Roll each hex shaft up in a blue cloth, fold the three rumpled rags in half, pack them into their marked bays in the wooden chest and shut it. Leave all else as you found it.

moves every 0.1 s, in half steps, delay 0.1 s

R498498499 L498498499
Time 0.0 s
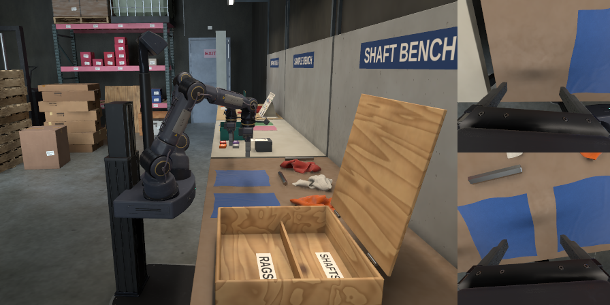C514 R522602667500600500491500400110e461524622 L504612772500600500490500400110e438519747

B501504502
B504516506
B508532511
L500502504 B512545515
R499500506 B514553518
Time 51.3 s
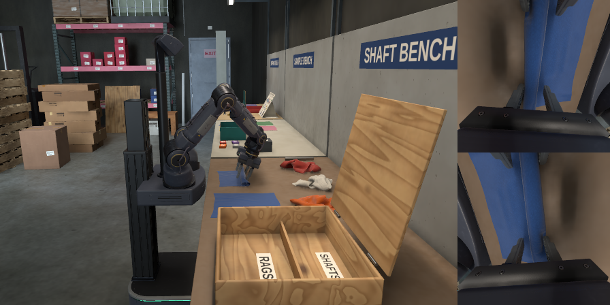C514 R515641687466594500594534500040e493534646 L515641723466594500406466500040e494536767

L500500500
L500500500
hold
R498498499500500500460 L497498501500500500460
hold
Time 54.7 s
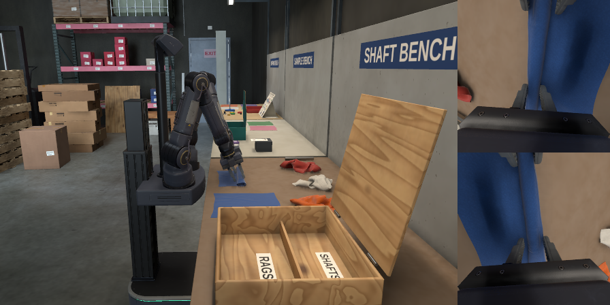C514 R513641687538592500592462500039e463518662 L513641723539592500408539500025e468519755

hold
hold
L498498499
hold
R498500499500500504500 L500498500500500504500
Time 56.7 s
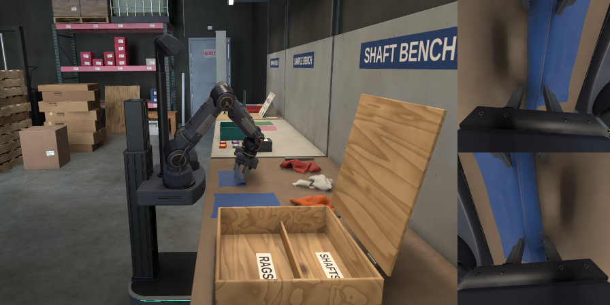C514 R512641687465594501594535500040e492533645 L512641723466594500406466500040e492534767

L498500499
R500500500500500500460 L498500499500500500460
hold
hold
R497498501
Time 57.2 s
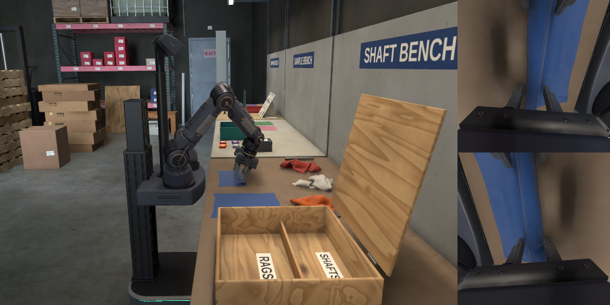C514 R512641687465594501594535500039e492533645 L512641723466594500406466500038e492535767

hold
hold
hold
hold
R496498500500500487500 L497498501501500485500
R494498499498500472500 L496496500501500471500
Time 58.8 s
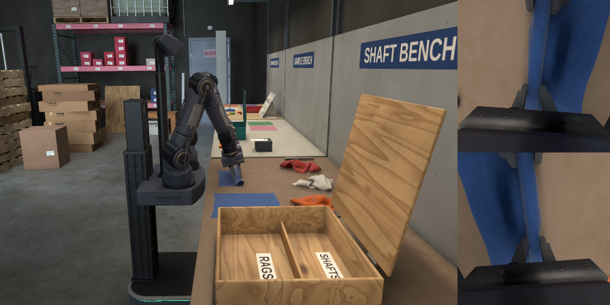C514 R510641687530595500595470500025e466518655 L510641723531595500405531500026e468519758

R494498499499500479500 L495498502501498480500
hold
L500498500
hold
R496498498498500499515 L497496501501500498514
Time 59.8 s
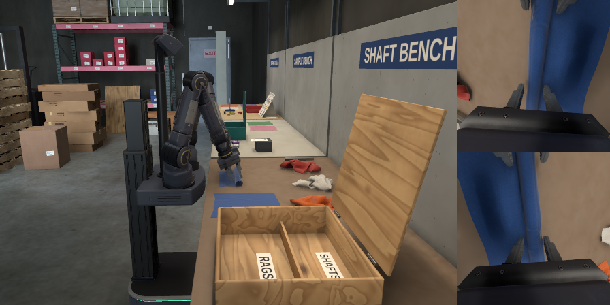C514 R509640687539592500592461500040e462517661 L510640723539592501408539500040e465518754

hold
hold
hold
R500500500500502509500 L500500500500500509500
R500500500500502522500 L500500500500500522500
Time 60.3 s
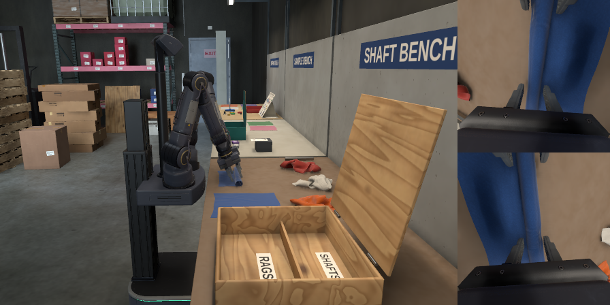C514 R510641687537593499593463500040e463517660 L510641723537593501407537500040e466518754

R498500499501500534500 L500500500499498533500
R496498498500500536500 L496498498500500536500
R496498500501500534500 L496498500500500536500
R495498502501500534500 L496500500500500536500
R496500500502498535500 L496500500498500535500
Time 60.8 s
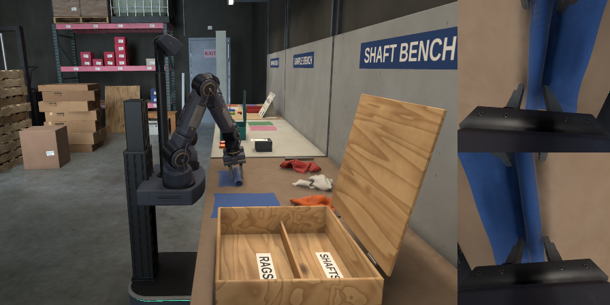C514 R509640687508600499600492499040e474522648 L509641723508600501400508499040e475523764

R497500501501500537500 L496500498498500535500
R498500499500500536500 L496500498501500534500
R497500501501500534500 L496500498501500534500
R496500500501500534500 L496500500499500533500
R496502500501500534500 L497500501499500533500
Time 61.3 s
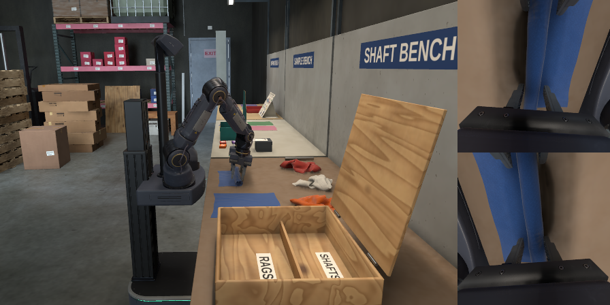C514 R509641687476597500597524500040e486529645 L509641723477597500403477499040e486530766

R497502501501500525500 L497500501501500525500
R498500499 L498500499501500512500
hold
hold
hold
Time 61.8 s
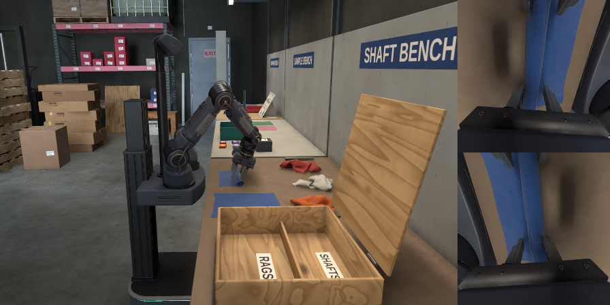C514 R509641687465594500594535500040e490532645 L509641723466594500406466499040e490533766

R500500500500500500460 L500500500500500500460
hold
hold
L497498501
hold
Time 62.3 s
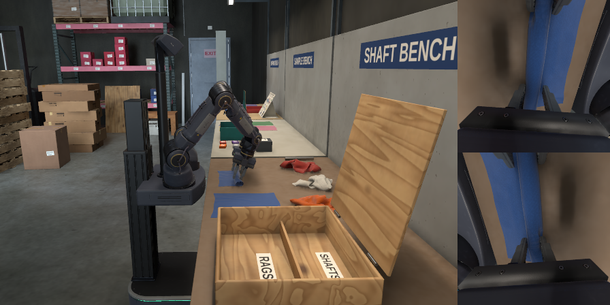C514 R509641687465594500594535500026e490532645 L509641723466594500406466499025e491533766

hold
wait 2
R496498500498500486500 L496498500500500487500
R494498499498500472500 L496496500500500473500
R491498500499502466500 L493496501500500464500
R494498499498502465500 L495496502500500464500
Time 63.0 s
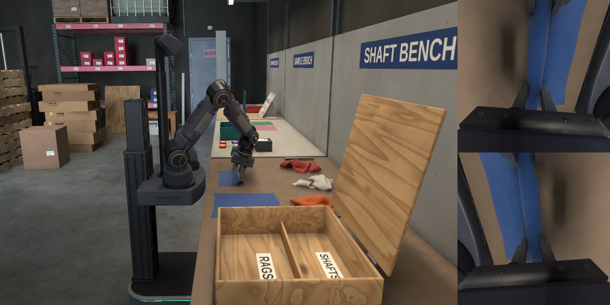C514 R508641687478597500597522500026e484528645 L508641723478597500403478500025e484528766

R495498497498500465500 L496496500501500467500
R495498497498500465500 L496496500501498467500
R494498499499502466500 L495496502501498467500
R494498499499502466500 L496496503500500464500
R494498499499500466500 L496496503500500464500
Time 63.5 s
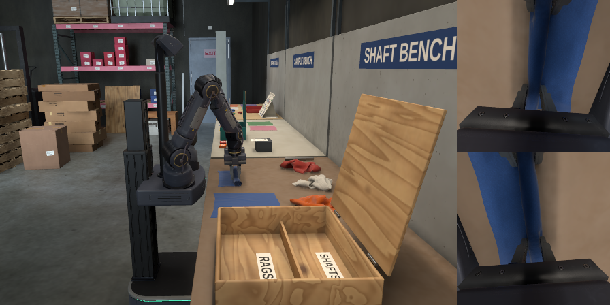C514 R507641687509600500600491500025e472520649 L508641723509600500400509500025e472521763

R495498497499500466500 L495498502501498467500
R495500497498500465500 L495498502501498467500
R492500498499500468500e443486576 L495498502501498467500e459484441
R494498499498502481500e459492558 L495498502501498480500
L498498499501498494500
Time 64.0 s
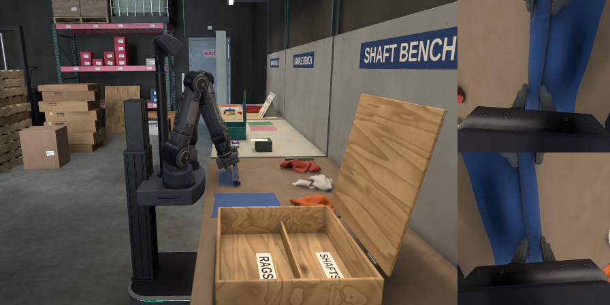C514 R506641688538592500592462500025e459516663 L506641723538592500408538501025e463517752

R501500498498500499500 L502498501
hold
hold
R498500499500500500515 L497498501499498497515
hold
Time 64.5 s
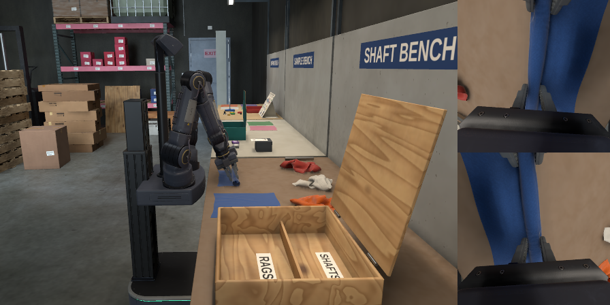C514 R506641687539592499592461500025e459516663 L507641723539592500408539501025e463517752

R496498498
hold
L498498499
hold
hold
R500500500498500508500 L500498500500500509500
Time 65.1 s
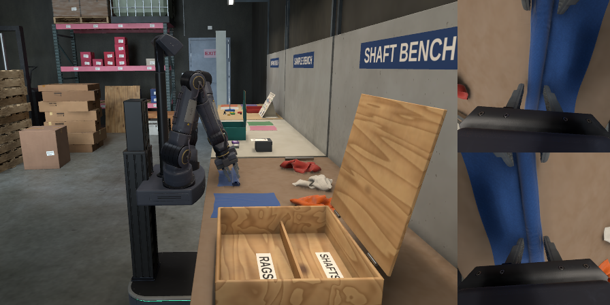C514 R506641687539592499592461500040e459516663 L506641723539592500408539500040e463517752

R500500500498500521500 L498498499502500523500
R500500500500502531500 L499500502501500532500
R498498499502502535500 L498500499500500536500
R496498500502500535500 L496500500498500535500
R496498500501498534500 L494500499499500533500
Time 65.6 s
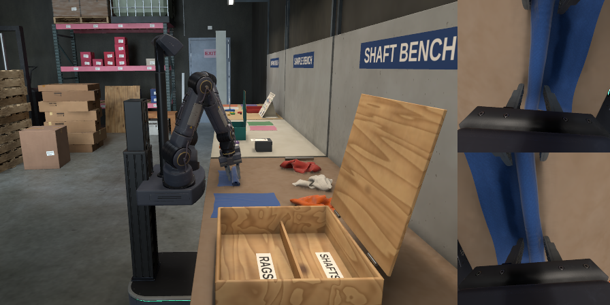C514 R506641687515599499599485499040e470520650 L507640723515599501401515499040e471520761

R496500500500498536500 L496500500500500536500
R496500500501500534500 L496500498501500534500
R496502500501500534500 L496500498500500536500
R497500501501500534500 L496500500498500535500
R497500501501500534500 L497500501498500535500
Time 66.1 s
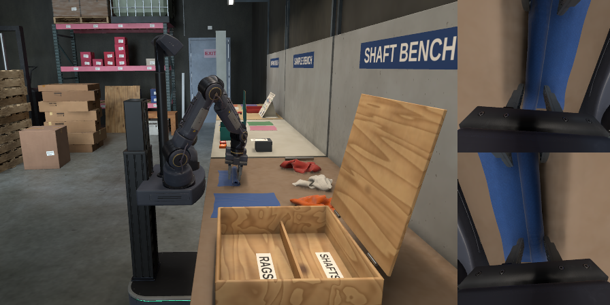C514 R506641687483599499599517500040e482526646 L506641723483599500401483499040e482526765

R497500501501500534500 L497500501501500534500
R496502498500500527500 L496500498501500525500
hold
hold
R497498501 L497498501500500500500
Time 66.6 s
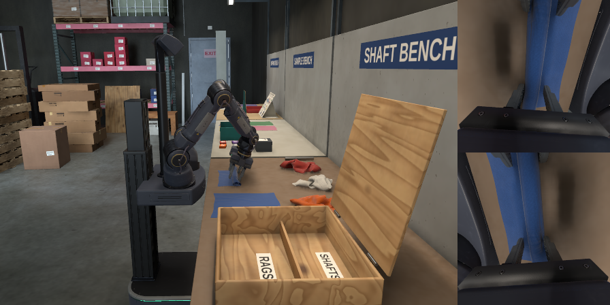C514 R505641687466594499594534500040e488531646 L505641723466594500406466499040e488531765

hold
R500498500500502500460 L500500500500500500460
hold
hold
hold
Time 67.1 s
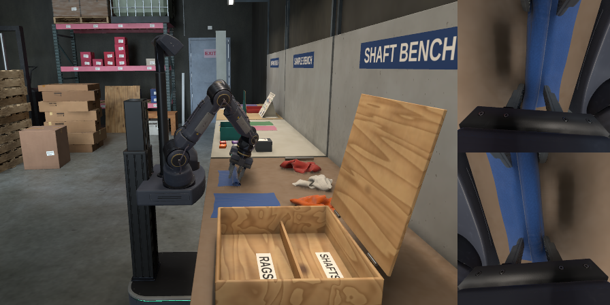C514 R505641687466594500594534499040e488531646 L506641723466594500406466500040e489531765

hold
hold
hold
hold
R496500500500500487500 L497498501500500487500
R494498499500500473500 L496496500500500473500
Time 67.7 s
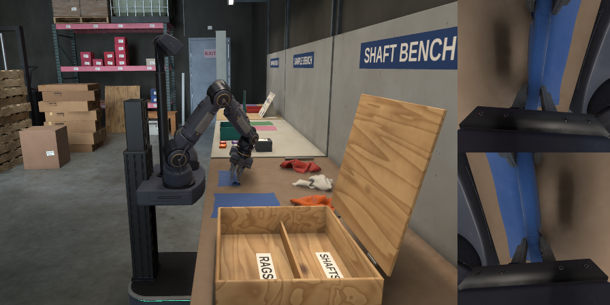C514 R505641687467594500594533499025e487530646 L506641723466594500406466500026e487530765

R491498500499500466500 L493496501500500464500
R494498499499500466500 L495496502502498465500
R496498500498500465500 L497496501500498464500
R494498499499500466500 L497496501501500467500
R494496499499500466500 L495496502499500466500
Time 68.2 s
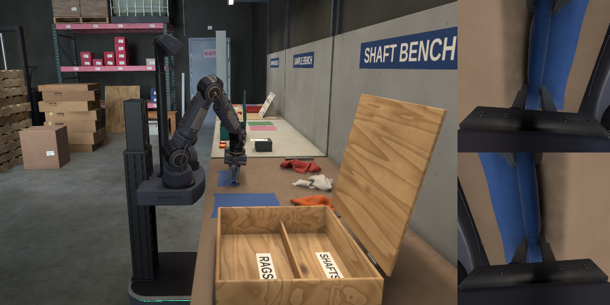C514 R504641687497600499600503499025e475522647 L505641723497600500400497500026e475522764

R495498497499500466500 L495496502499498466500
R494498499498498465500 L495498502502498465500
R494498499498500465500 L495498502502498465500
R495498497499500466500 L496498500500498464500
R494500499500500469500 L496498500500498469500
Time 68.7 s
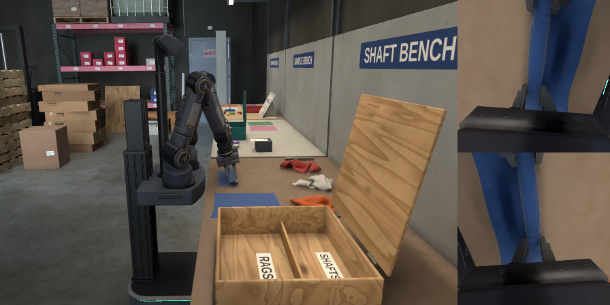C514 R504641687528596499596472499025e462517657 L504641723528596500404528500026e464517755

R494500499498500481500 L496498500501500480500
hold
hold
L500498500498498499500
R498498499
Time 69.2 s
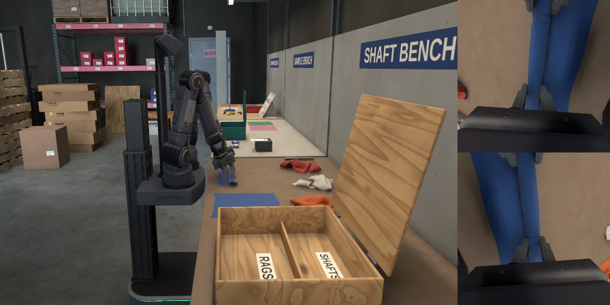C514 R503641687539592499592461499025e458516663 L503641723539592501408539501026e461516751

hold
R498498499500500500515 L500496500500498500514
hold
hold
L497498501
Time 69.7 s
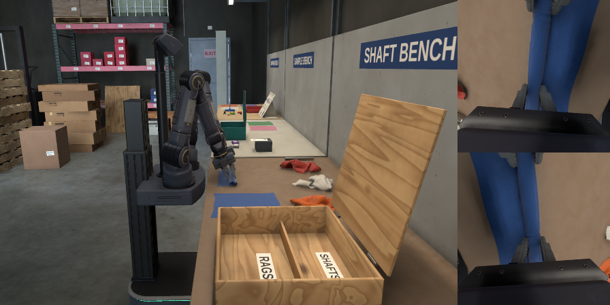C514 R503641687539592499592461499026e458516663 L503641723539592500408539500030e461516751

hold
hold
hold
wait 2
R498500499498500513500 L499498502501500512500
R498500499500500527500 L499498502500500527500
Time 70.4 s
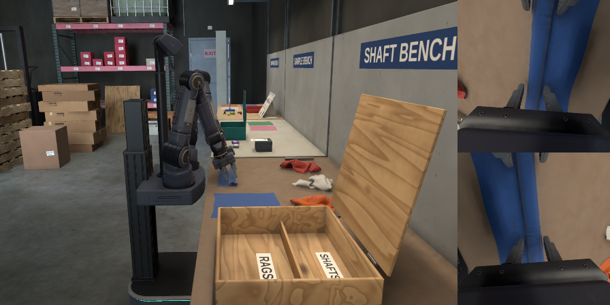C514 R503641687538592499592462500040e459516661 L503641723538592501408538500040e461516752

R498500499501500534500 L498500499500500536500
R498498499501500534500 L496500498500500536500
R496498500500500536500 L496500498500502536500
R496500500501500537500 L496500498500502536500
R496500500502500535500 L496500498500500536500
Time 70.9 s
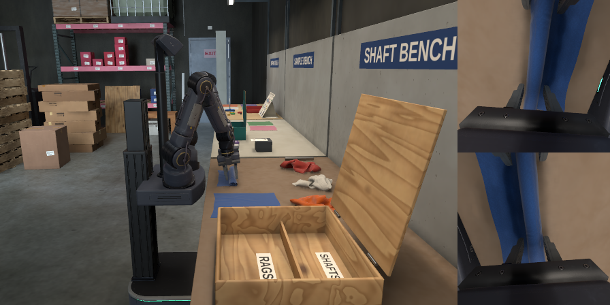C514 R503640687509600499600491499040e472520648 L503641723509600501400509500040e472521762

R497500501501500534500 L496498500501500534500
R497500501501500534500 L496500500499500533500
R497500501501500534500 L496500498499500533500
R496500500501500534500 L496500498498500535500
R496500500501500534500 L497500501499500533500
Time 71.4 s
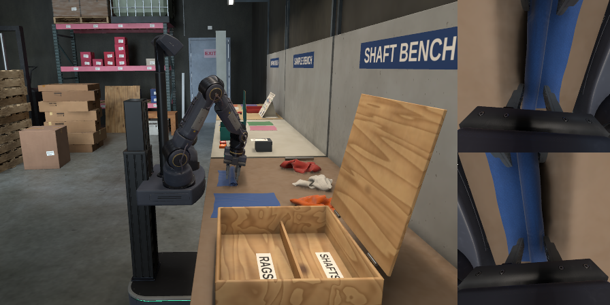C514 R502641687478597500597522499040e483527646 L503641723478598500402478500040e483527765

R497500501501500521500 L497500501501500521500
hold
hold
R498500499
R498500499500500500460 L500500500500500500460
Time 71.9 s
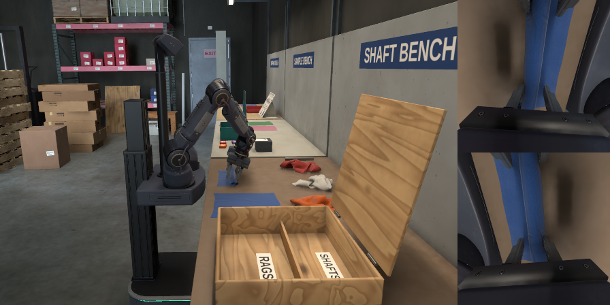C514 R502641687466594500594534499040e487529646 L502641723466594500406466500040e487530765

R498500499
hold
hold
hold
hold
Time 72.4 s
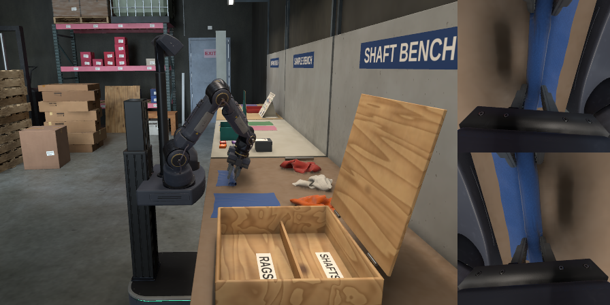C514 R502641687466594500594534499026e487530645 L502641723466594500406466500026e487530765

hold
hold
R497498501498500486500 L496498503500498487500
R496498500498500472500 L495498502501498471500
R492496498500500464500 L492498503500498464500
R493496496499500466500 L493498501500500464500
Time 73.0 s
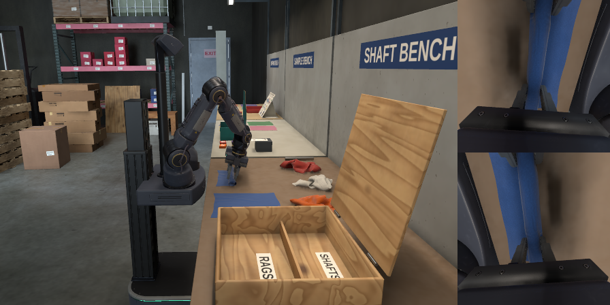C514 R502641687482598500598518500026e480525646 L502641723481598500402481500026e480525765

R495498497499500468500 L496498503502500465500
R496498498498500465500 L496498503502498465500
R495496497498502465500 L496498503501498467500
R495496497499502468500 L495498502501500467500
R495498497499500466500 L496498503502500465500
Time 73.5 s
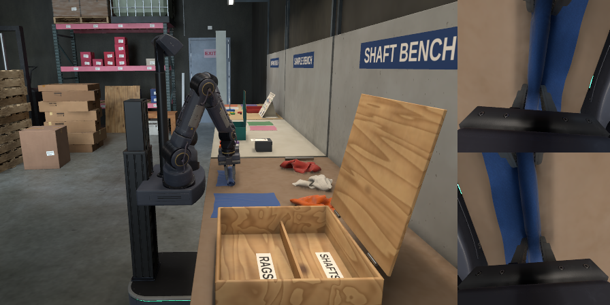C514 R501641687512599500599488500026e468519649 L501641723512599500401512500026e468519762

R495498497499500466500 L495498502502498465500
R494498499498500465500 L494498504502498465500e450482443
R494498499499500468500e440488573 L495498502501498467500
R494498499499500479500 L496498503499500479500
hold
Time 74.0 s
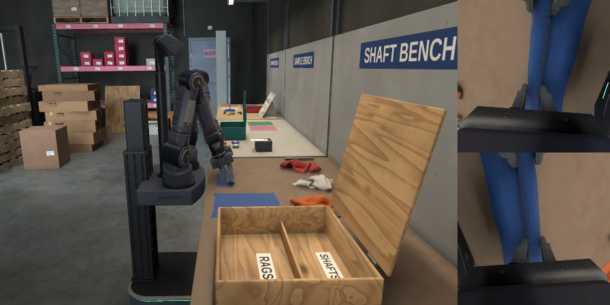C514 R499640688539592500592461500026e455515663 L500641723539592500408539500026e457515749

L502500501501498498500
R499500497
hold
R499498497498500499514 L499498502500500500514
hold
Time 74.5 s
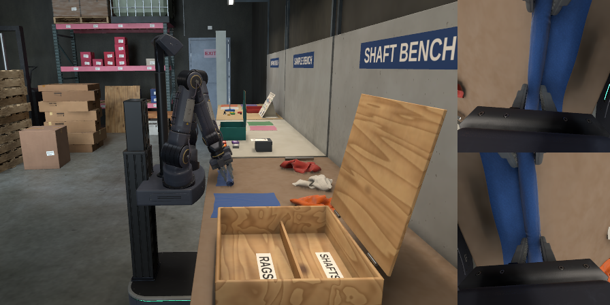C514 R500641688539592500592461500026e455515663 L500641723539592500408539500026e457515749

hold
hold
hold
R497500501
hold
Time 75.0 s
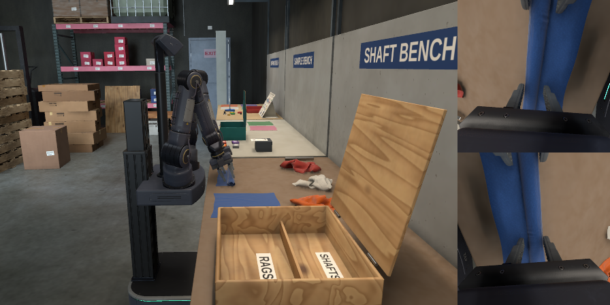C514 R500641687539592499592461500040e455515663 L500641723539592500408539500040e457515749

hold
hold
R500500500500502509500 L500500500501500507500
R500498500500502522500 L500500500501498521500
R500498500500500531500 L500500500500498531500
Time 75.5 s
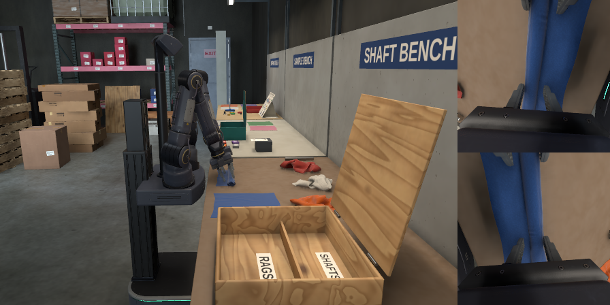C514 R500641687533594499594467499040e459516659 L500641723533594501406533500040e460516752

R498498499501500534500 L498500499500500536500
R496500500500500536500 L496500500500502536500
R496500500502500535500 L494500499500502536500
R496500500502500535500 L496498500500500536500
R496500500500500536500 L496498500500500536500
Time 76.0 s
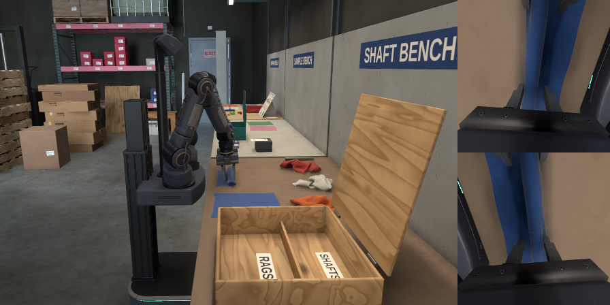C514 R499641687503600499600497499040e471520648 L500641723502600501400502499040e471520762

R496500500500500536500 L496500500500500536500
R497502501501500534500 L496502500499500533500
R497502501501500534500 L496502498499500533500
R496502500501500534500 L496502498498500535500
R496500500501500525500 L497500501500500527500
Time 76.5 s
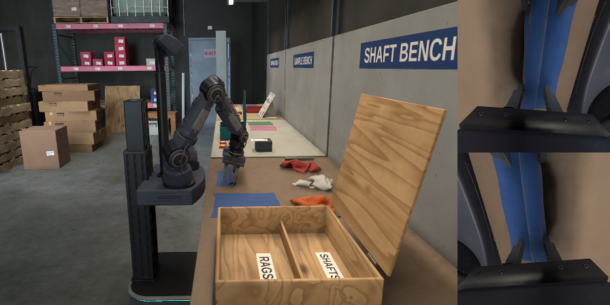C514 R499641687471596500596529499040e483527646 L499641723471596500404471500040e483527764

R498500499500500513500
L496500500
hold
hold
hold
R497498501500500500460 L498498499500500500460
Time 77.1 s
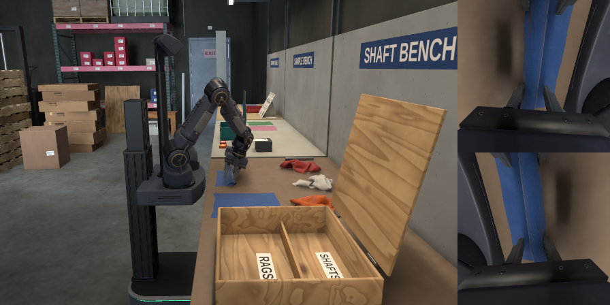C514 R499641687466594500594534499040e486528646 L499641723466594500406466500040e485528764

hold
hold
R498500499
hold
R498500499
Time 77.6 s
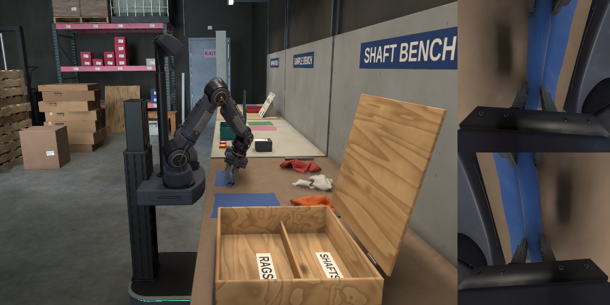C514 R499641687465594500594535500026e486528646 L499641723466594500406466500026e485528764

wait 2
R496500500501502485500 L497498501500498487500
R496498500499502470500 L495498502500498473500
R494498499498500465500 L493498501500500464500
R494498499498500465500 L495496502502500465500
R496496498499502466500 L496496503501498467500
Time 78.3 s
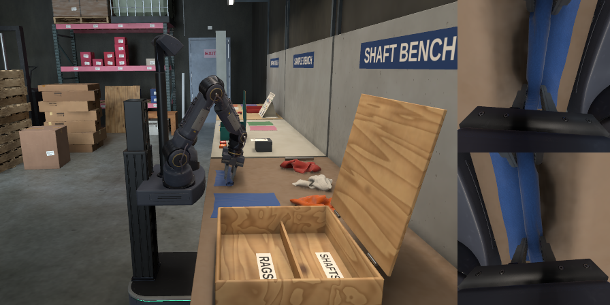C514 R498641687484599499599516500026e476523646 L498641723485599500401485500026e475523764

R495498497499502466500 L495496502501498467500
R495498497499500466500 L495498502501498467500
R495498497499500466500 L495498502502498465500
R495498497499502468500 L496498503502498465500
R494498499499502468500 L496498503502498465500
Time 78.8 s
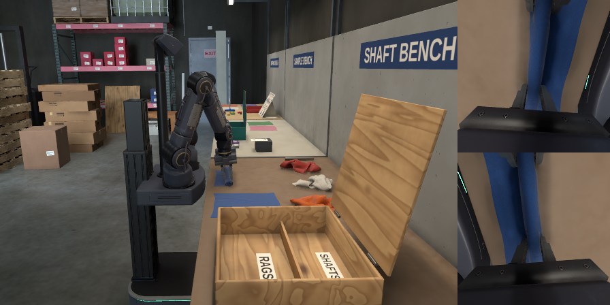C514 R497641687516599500599484500026e464517651 L497641723516599500401516500026e464517759

R494498499498500465500 L496498503502498465500
R492498498499500468500e437490571 L495498502500498469500e448488435
R495500497499502479500 L496498500499498479500
R496500498
hold
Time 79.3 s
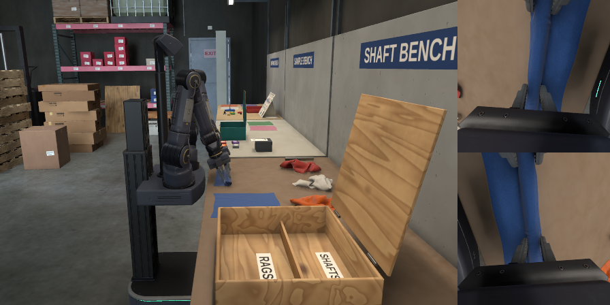C514 R496641687539592499592461500026e453515664 L496641723539592500408539500026e454515747

R501498498500500500500
hold
hold
R498500499500500500514 L499498502500498500514
hold
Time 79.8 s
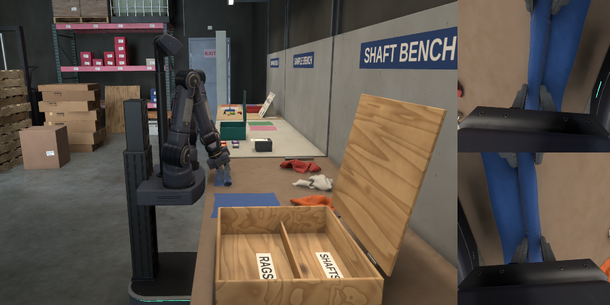C514 R497641687539592500592461500026e453515664 L496641723539592500408539500026e454515748

hold
hold
hold
hold
hold
